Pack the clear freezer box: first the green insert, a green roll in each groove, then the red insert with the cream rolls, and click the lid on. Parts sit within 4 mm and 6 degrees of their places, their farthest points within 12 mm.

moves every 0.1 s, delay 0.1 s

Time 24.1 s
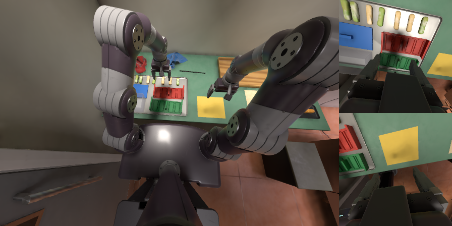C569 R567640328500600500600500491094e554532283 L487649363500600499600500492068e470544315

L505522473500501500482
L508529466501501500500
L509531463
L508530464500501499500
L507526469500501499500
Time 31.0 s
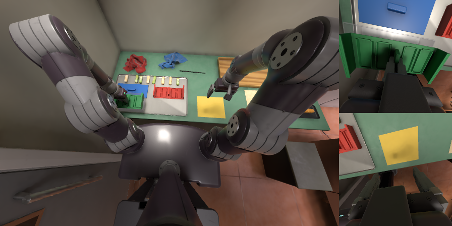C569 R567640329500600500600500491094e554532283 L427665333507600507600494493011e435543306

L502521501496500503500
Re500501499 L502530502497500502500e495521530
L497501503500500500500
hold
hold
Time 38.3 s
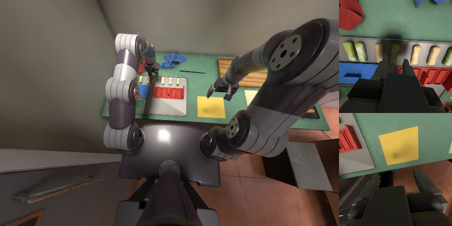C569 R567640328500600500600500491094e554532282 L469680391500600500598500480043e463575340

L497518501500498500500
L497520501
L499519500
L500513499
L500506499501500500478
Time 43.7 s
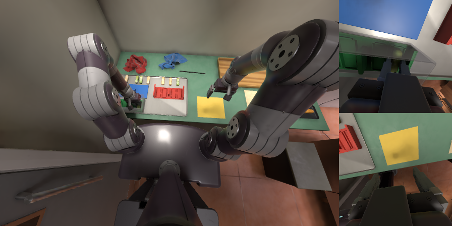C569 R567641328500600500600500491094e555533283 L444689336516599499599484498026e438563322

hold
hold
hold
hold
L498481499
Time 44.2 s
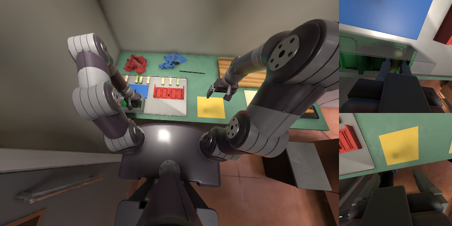C569 R567641328500600500600500491094e555533283 L444689336516599499599484498029e438563322

L496462500
L498454502
L505455507500500501500
L521465517500501502500
L536478525500501502500
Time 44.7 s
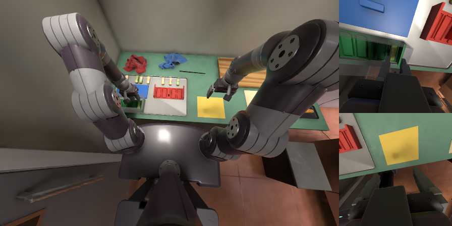C569 R567641329500600500600500491094e555533283 L445669339515599500599485498029e441548316

L544488530500500502500
L546494531500500502515
L546497530501501502500
L546498530
L546498530501500501500
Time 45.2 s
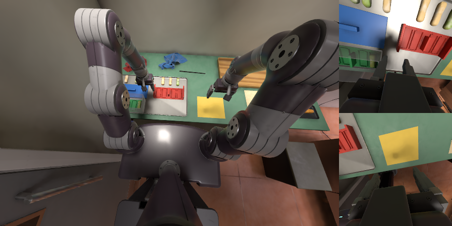C569 R567641328500600500600500491094e555533283 L468664355509600500600491497044e457546319

L546498530501500502500
L546499530501501502500
L546500530502501502500
L546501530
L545503529501500501500
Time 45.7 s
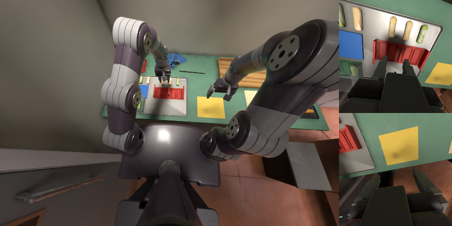C569 R567641328500600500600500491094e554533283 L493664372504600501600496496044e473555325

L544508529501500502500
L542513528502501502500
L534523522
L523530515501500500500
L512527508501500500500
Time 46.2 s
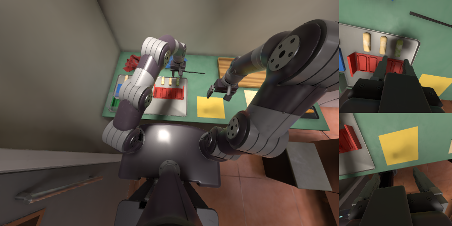C569 R567641328500600500600500491094e554533283 L514673386500600501600500495044e486574333

L503519502
L500510499
hold
hold
hold
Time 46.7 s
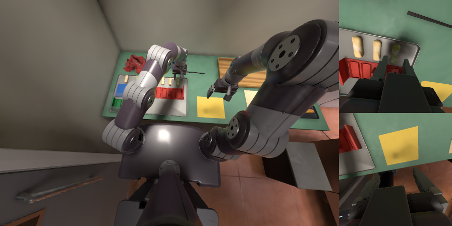C569 R567641328500600500600500491094e554533283 L516680388500600502600500495044e489583335

hold
L498509500
L498519500
L498521500
L498518500
L499513500
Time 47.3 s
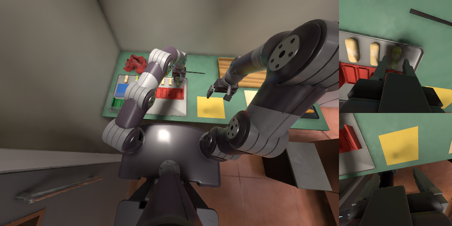C569 R567641328500600500600500491094e554533283 L515689388500600502600500495044e490590337

L499506500500499500476
hold
L499498499501500500500
hold
L500499499
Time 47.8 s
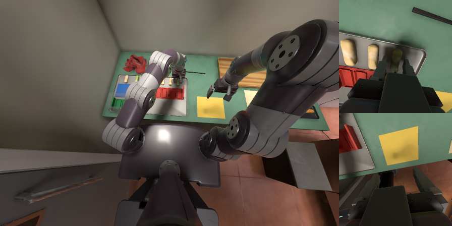C569 R567641328500600500600500491094e554533283 L515691388500600503600500495044e490591337

hold
hold
L499499499
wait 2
L498489498
L496477497
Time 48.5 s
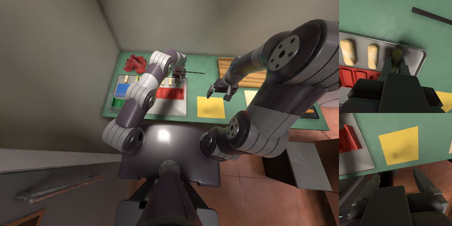C569 R567641328500600500600500491094e554533283 L515690388500600502600500495023e490591337

L490465493
L483459487
L473461481
L464468477
L458476473
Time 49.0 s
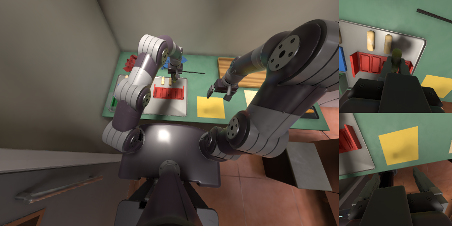C569 R567641328500600500600500491094e554533283 L506672382501600503600500495023e484572332

L455484471
L454490471
L454494470
L453497470
L453499470499499501500
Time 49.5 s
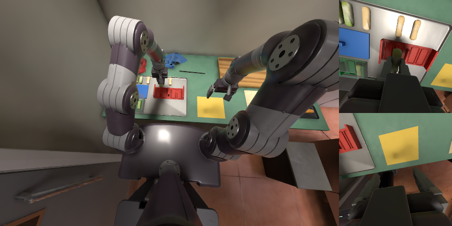C569 R567641328500600500600500491094e555533283 L482665366501600503600499495023e471554324

L453500470
L453500470
L453500470
L453500470
L453500470
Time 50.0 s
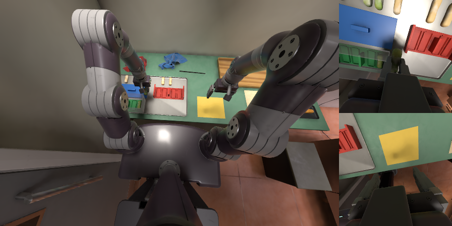C569 R567641328500600500600500491094e555533283 L454665349501600503600499496023e454545316

L455500471
L460499474
L467499478
L476500484
L484500489
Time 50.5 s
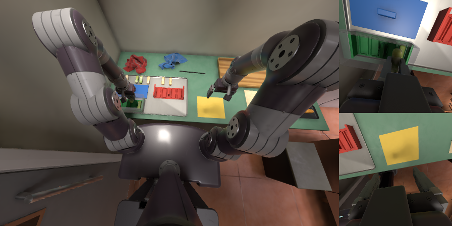C569 R567641328500600500600500491094e555533283 L436665338501600503600499496023e443543311

hold
L498499498500499501500
hold
hold
hold
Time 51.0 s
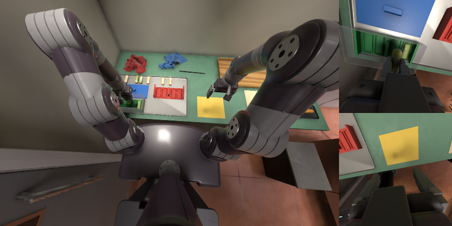C569 R567641328500600500600500491094e555533283 L433665336500600503600500497023e441543310

L500510499
L500522499
L499531500
L499537500500499500500
L499535500
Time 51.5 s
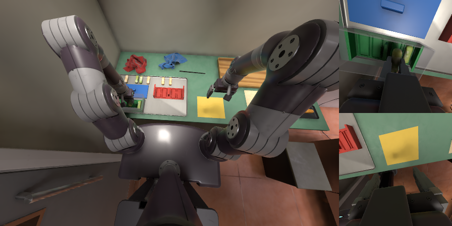C569 R567641328500600500600500491094e555533283 L433679336500600502600500498023e437553319

L500529500
L501520499
L501512499
L500505499
hold
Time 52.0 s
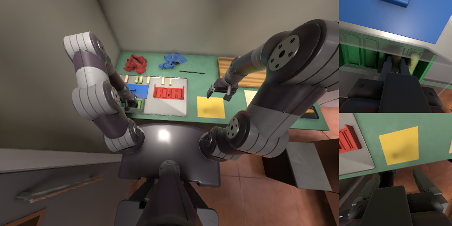C569 R567641328500600500600500491094e555533283 L433689336500600502600500498023e436563323

hold
hold
L500500499500500500506
hold
hold
L500499500
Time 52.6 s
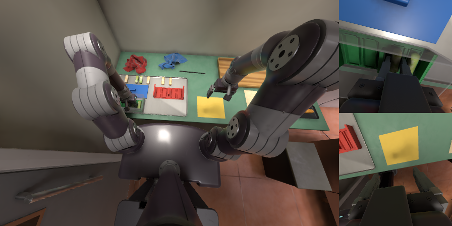C569 R567641328500600500600500491094e555533283 L433689336500600502600500498029e436563323

hold
hold
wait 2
L500487499
Re500501500 L500474499e501475497
Re500502500 L501465499e503468493
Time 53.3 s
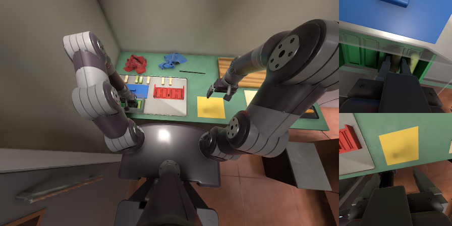C569 R567641328500600500600500491094e555533283 L433687336500600502600500498029e437561322

L502460503
L505462517500500503500
L509468532499501506500
L511477544499501507500
L512486551500501507513
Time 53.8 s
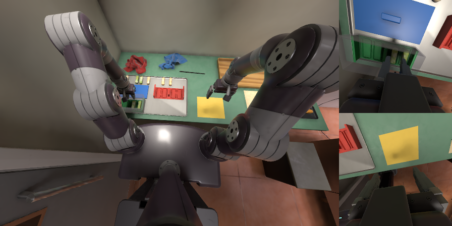C569 R567642329500600500600500491094e555534283 L435669344496600502600504497029e443547317

L513494551500501507500
L513498552500501508500
L512501552500501508500
L512505550501501508500
L512513547501501507500
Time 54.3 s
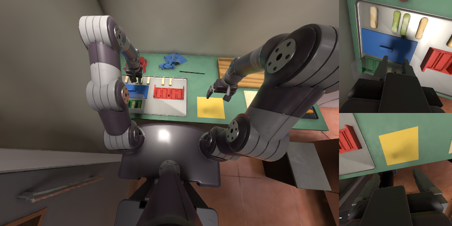C569 R567642328500600500600500491094e555534283 L441665373481598501598519496042e453555327

L511520541501501506500
L506525527501501504500
L503528513501501502500
L501523504
L500516499
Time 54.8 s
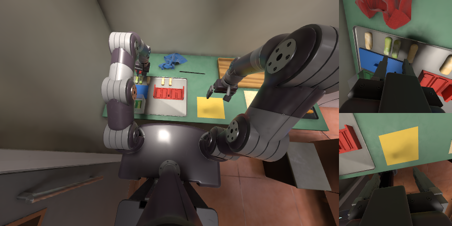C569 R567642328500600500600500491094e554534282 L446677391471596501596529494042e459574339

L499508498
hold
L500500499
hold
hold
Re499505496 L497509498500499500500
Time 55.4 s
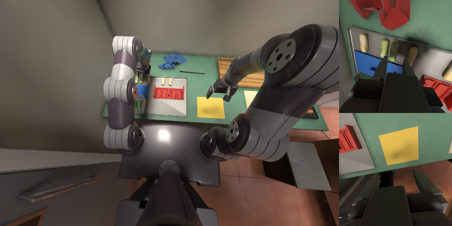C569 R567642328500600500600500491094e555534282 L446681391471596502596529494042e459577341

L494519498
L493520498
L493517499500499500500
L496513498
L498506499501500500478
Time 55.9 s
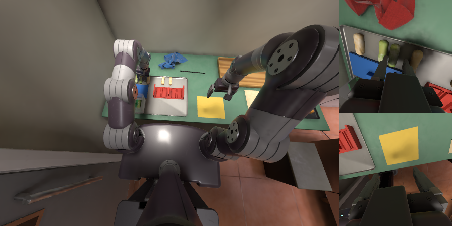C569 R567640328500600500600500491094e554533281 L443688391471596501596529496042e458582343

hold
hold
hold
hold
L503488499
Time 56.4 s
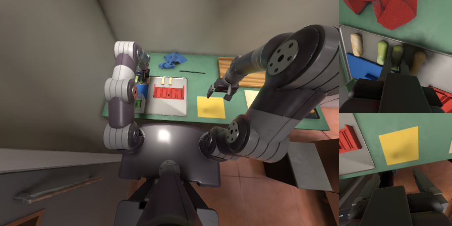C569 R567640328500600500600500491094e554533281 L443690391471596501596529496024e457584343

L506476497
L505465490499500499500
L500457483
L491458473499499498500
L482465464499499498500
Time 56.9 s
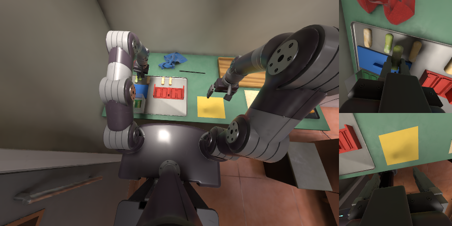C569 R567640328500600500600500491094e554533281 L444674386473596502596528496024e458571338

L474476459499500497500
L469484457499500497500
L466490456499499497500
L465495457499499498500
L465498456499499498500
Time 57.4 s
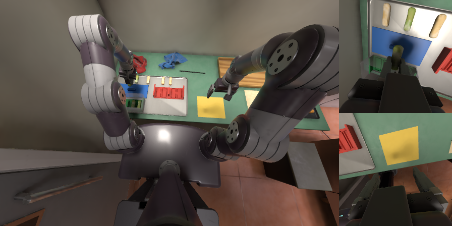C569 R567640328500600500600500491094e554533282 L428664364478598501598522496024e448552324

L465499457499500498500
L467500459499500498500
L470500463499499498500
L474500468499500498500
L480499474499500499500
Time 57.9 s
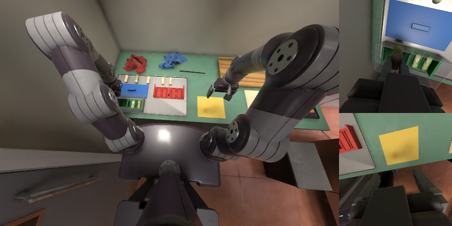C569 R567640328500600500600500491094e555533282 L411664343483599501599517497024e436546313

L486499481
L490499487
L495499493500500500500
hold
hold
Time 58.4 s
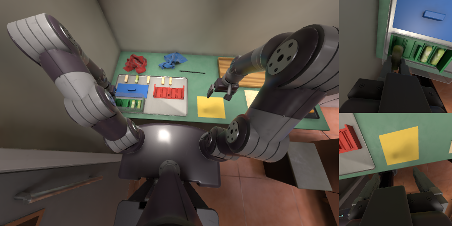C569 R567640328500600500600500491094e555533282 L405664336484599500599516497024e431545308

hold
hold
L500510500
L500521500500499500500
L500531500
L500536500
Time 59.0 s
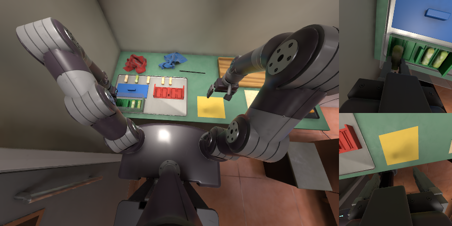C569 R567640328500600500600500491094e554533282 L405672336484599500599516497024e428551313

L499535499
L497530499
L498522498
L498513498
L499505499
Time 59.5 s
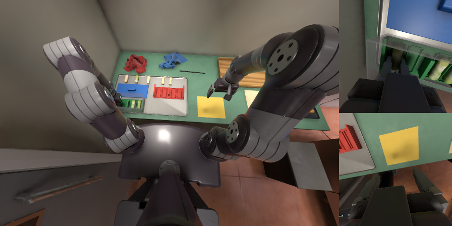C569 R567640328500600500600500491094e555533282 L404687336484599500599516497024e425563317

hold
hold
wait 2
L500499499500500500510
hold
hold
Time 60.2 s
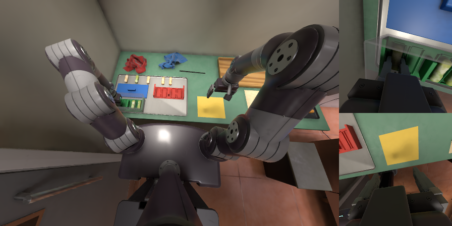C569 R567640328500600500600500491094e555533282 L404688336484599500599516497033e424565317

L501499499
hold
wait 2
L500499499500500500496
hold
hold
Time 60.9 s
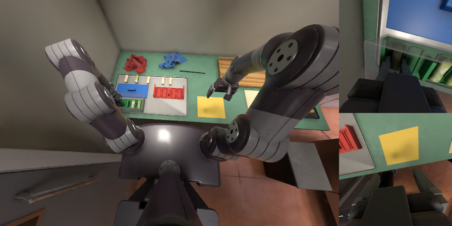C569 R567640328500600500600500491094e555533282 L404688336484599500599516497030e424565317

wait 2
L503481499
L507462500
L510455504500500499500
L513456510
L517466525500501498500
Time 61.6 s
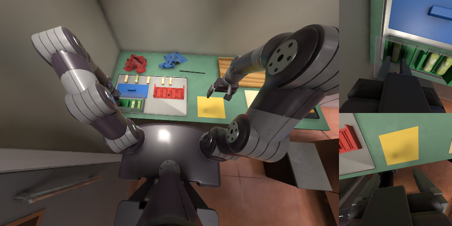C569 R567640328500600500600500491094e555533282 L406675337484599500599516497030e428553315

L521478539500501496500
L523488546499501495500
L524493550500502496514
L523497550501502496500
L523499549500501495500
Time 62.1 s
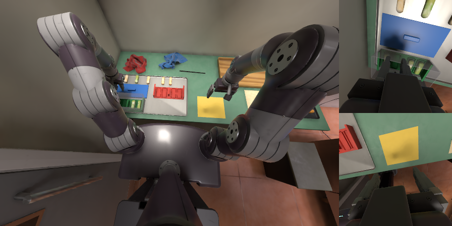C569 R567640328500600500600500491094e554533282 L417664358490599499599510495043e436550319

L523502549500501495500
L522506549501502496500
L521512547501502496500
L519518542501501496500
L514524530501501497500
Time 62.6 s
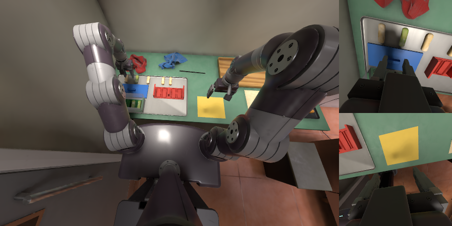C569 R567640328500600500600500491094e554533281 L429667385497600499600503493044e441564333

L508528516
L504524506
L501517501
L500508499
hold
